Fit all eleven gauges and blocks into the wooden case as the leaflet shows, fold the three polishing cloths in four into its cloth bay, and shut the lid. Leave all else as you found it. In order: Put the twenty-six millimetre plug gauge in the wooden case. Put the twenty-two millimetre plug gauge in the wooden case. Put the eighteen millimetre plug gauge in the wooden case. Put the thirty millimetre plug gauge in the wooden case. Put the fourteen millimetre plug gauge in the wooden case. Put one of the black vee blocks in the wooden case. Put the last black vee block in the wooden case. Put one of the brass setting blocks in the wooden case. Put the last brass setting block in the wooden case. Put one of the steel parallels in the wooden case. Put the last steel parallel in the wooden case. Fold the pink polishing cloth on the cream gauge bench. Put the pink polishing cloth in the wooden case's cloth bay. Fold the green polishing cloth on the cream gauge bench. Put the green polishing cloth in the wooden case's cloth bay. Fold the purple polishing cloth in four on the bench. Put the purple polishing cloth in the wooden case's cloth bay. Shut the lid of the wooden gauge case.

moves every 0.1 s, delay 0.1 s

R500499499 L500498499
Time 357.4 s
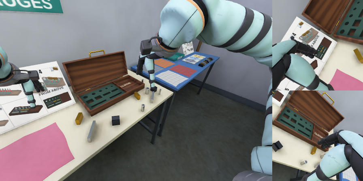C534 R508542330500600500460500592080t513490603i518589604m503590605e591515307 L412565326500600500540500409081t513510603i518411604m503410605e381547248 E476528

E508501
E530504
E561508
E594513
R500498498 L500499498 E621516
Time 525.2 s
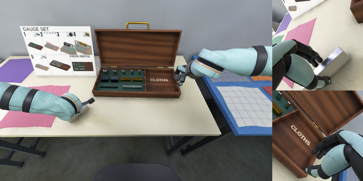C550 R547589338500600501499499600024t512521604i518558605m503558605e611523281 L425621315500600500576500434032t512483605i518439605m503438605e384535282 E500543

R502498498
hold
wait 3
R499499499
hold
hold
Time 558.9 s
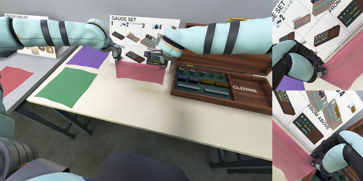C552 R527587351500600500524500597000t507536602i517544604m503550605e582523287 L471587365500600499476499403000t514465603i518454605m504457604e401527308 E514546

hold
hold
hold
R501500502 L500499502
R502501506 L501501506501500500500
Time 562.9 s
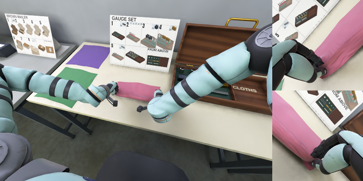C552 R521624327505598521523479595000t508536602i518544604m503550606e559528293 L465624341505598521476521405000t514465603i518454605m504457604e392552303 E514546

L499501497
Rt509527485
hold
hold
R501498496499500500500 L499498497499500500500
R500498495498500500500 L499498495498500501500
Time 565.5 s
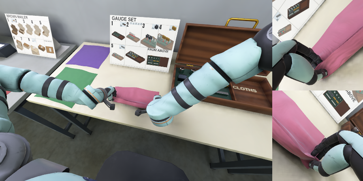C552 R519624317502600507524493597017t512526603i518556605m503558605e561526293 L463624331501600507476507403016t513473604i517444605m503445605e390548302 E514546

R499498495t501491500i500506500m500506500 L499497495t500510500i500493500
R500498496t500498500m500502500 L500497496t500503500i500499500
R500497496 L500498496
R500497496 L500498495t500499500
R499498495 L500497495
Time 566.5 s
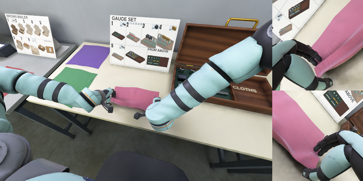C552 R518622313502600507524493597040t513513604i518566605m503566605e559524292 L462623327501600507476507403040t513487604i518434605m504434605e388547300 E514546

R500497496 L500497495
R500497497 L500497497
R500498498
hold
hold
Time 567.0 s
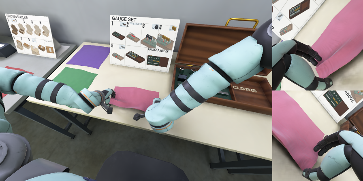C552 R518622312502600507524493597040t513513604i518566605m503566605e559524292 L461622326501600507476507403040t513487604i518434605m504434605e388547300 E514546

hold
R501492500 L501492500499500500500
R501485502498500501500 L501485501498500500500
R502477504496500501500 L501476504497500501500
R502472505496499501500 L500469508496500502500e499473497
R498476506497493501500 L493468515496500501500
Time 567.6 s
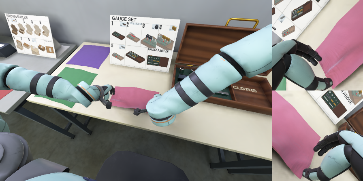C552 R518615314501600503524497597040t513513604i518566605m503566605e562519291 L461615328501600503476503403040t513487604i518434605m504434605e387542299 E514546

R495484507498487501500t500497500i500503500m500503500 L484469523t500503500i500497500m500497500
R492491507499483501500t500491500i500508500m500508500 L478471528499500500500t500508500i500492500m500492500
R491496507500482500500t500490500i500509500m500509500 L474474530
R491499507500482500500 L473475531
R491499506500481500500 L474476530
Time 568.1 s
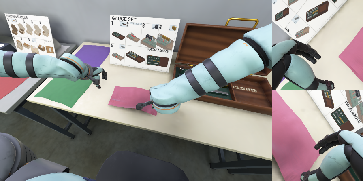C552 R514609318500600500497500600056t513505604i518573605m503574605e568514288 L450600342500600499476500403053t513493604i518428605m504427605e382530290 E514546

R491498506500481500500 L478479526
R491498506500481501500 L483482520
R490498506500482501500 L488486514
R490498507501482500500 L491490509
R491498507501481500500 L495495504
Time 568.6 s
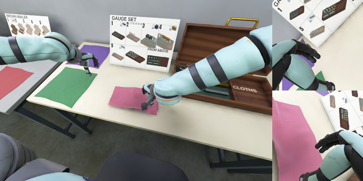C552 R508609322500600500462500593060t513503604i518575605m503575605e571515288 L440590354500600500476500403055t513495604i518427605m504426605e380527285 E514546

R491499506500481501500
R490498506500481501500 L501498499
R491498506500481500500
R491498506500482500500
R490498506500482501500 L501499498
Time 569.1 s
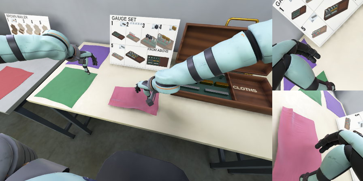C552 R503609326500600500432500573060t513503604i518575605m503575605e569515288 L439590355500600500476500403055t513495604i518427605m504426605e379527284 E514546

R490498506500481501500
R490498507500481500500
R490498507500481500500
R490498506501482500500e469499498
R491499505501482500500e483509503 L501498499
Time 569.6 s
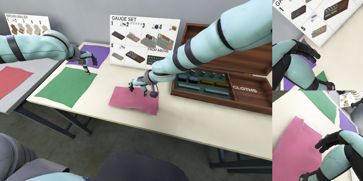C552 R497609330500600500410500544060t513503604i518575605m503575605e552509287 L439590355500600500476500403055t513495604i518427605m504426605e380527284 E514546

R493502504500482500500e491516507
R495510503500488500500e496519508
R497517501500495500500e500522509
R499517499e501520508
R500513499e501515506
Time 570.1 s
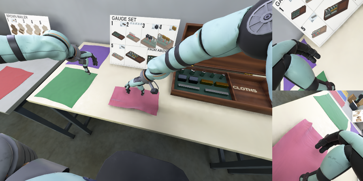C552 R493614332500600500403500524060t513503604i518575605m503575605e547516289 L439590355500600500476500403055t513495604i518427605m504426605e380527284 E514546

R501506498e499507502
hold
R501499498
hold
hold
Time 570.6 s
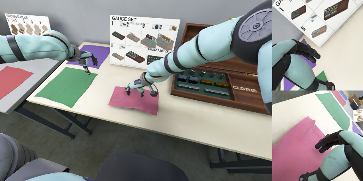C552 R494617333500600500403500524060t513503604i518575605m503575605e548520291 L439590355500600500476500403055t513495604i518427605m504426605e380527284 E514546

hold
R500501499
R499505499500499500500
R499509500500498501500
R498512500
R498509500500499500500
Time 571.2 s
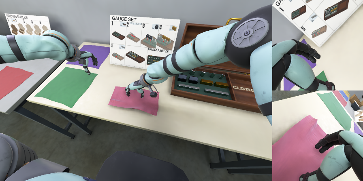C552 R493621333499600500403500522060t513503604i518575605m503575605e547522291 L439590355500600500476500403055t513495604i518427605m504426605e380527284 E514546

R499505499
R500501499501499500500
hold
hold
hold
hold
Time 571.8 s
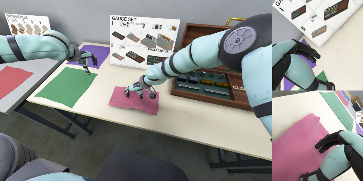C552 R492623333500600500402500521060t513503604i518575605m503575605e547526292 L439590355500600500476500403055t513495604i518427605m504426605e380527284 E514546

R501502498
R501505498
R501504499
R501501499
hold
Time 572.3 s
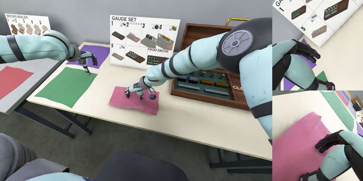C552 R492625333499600500402499521060t513503604i518575605m504575605e547527293 L439590355500600500476500403055t513495604i518427605m504426605e380527284 E514546

Rt500504500i500497500m500497500
Rt500507500i500495500m500498500
Rt500515500i499490500m500495500
Rt501523498i499486499m500493500
Rt501523497i499485499m500491500
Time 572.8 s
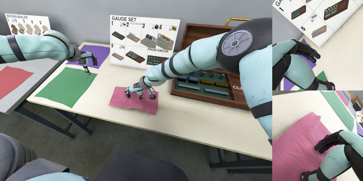C552 R492625334500600500402500521049t513509604i518569605m504572605e547527293 L439590355500600500476500403055t513495604i518427605m504426605e380527285 E514546

Rt501519496i500488498m500491499
Rt501509498i500493499
Rt500499500i500499500m500497500
Rt499489502i500506501m500501501
Rt499485503i501510502m500503502
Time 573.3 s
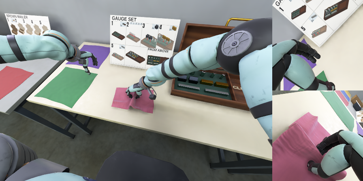C552 R492625333500600500402499521019t514528602i517556604m504563604e547527293 L439590355500600500476500403055t513495604i518427605m504426605e380527284 E514546

Rt499486502i501510501
Rt499489501i501509501
Rt500492501m500502501
Rt500494501i500504501
Rt500501501i500499501m500499501
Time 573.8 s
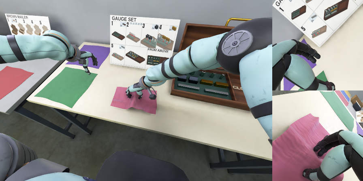C552 R492625334499600500402499521041t512512604i518567605m504565605e547527293 L439590355500600500476500403055t513495604i518427605m504426605e380527285 E514546

Rt500506500i500497500m500499500
Rt501516498i499491499m500496499
Rt502525494i499485497m500493498
Rt503528491i499482495m500490497
Rt502521493i500485496m500490498
Rt500507498i500493498
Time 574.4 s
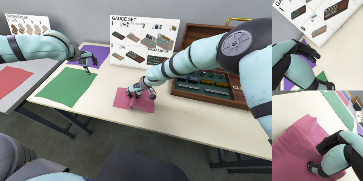C552 R492625333500600500402500521011t514532601i517554603m504559604e547527293 L439590355500600500476500403055t513495604i518427605m504426605e380527284 E514546

Rt499499502i500498501m500497501
Rt499498502i500499501
Rt499499501i500497500m500498500
Rt500501500i500496499m500497500
Rt500504500i500495499m500496500
Rt501511496i500490497m500494499
Rt502517492i500486494m500492497
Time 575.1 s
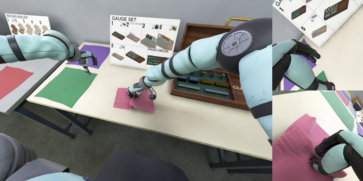C552 R492625333500600500402500521003t514536601i517551604m504552604e547527293 L439590355500600500476500403055t513495604i518427605m504426605e380527284 E514546

Rt502520489i499483493m500491496
Rt502521489m500491497
hold
Ri502483493m501492497
Rt504522488i503482492m501492496
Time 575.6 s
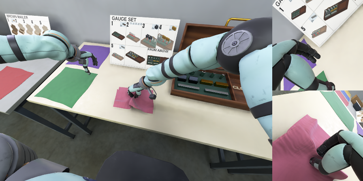C552 R492625334500600500402500521000t513537601i514550604m503549604e547527293 L439590355500600500476500403055t513495604i518427605m504426605e380527285 E514546

Rm501491496
hold
hold
hold
hold
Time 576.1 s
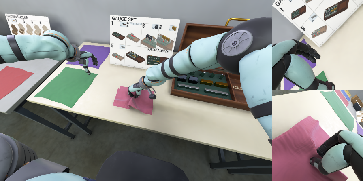C552 R492625334500600500402500521000t513537601i514550604m503548604e547527293 L439590355500600500476500403055t513495604i518427605m504426605e380527285 E514546

R500498498
R500494498
R501489499
R501483499t503523487i503481492
R501478498
R501475498
